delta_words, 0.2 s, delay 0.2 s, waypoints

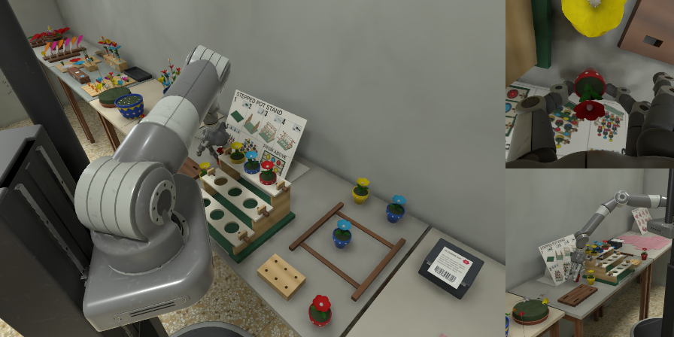R -181 790 1058, 9 99 13, -82 0 57, 54, tips 0 -40 176, 30 112 166, 0 38 178, -30 110 168. Base. Camera 856, -4 63 78, 100 6 0

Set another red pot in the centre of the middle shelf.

R up 25 tipaway 0 close 15t500508499i500492505m500487497r500493504 B500500501
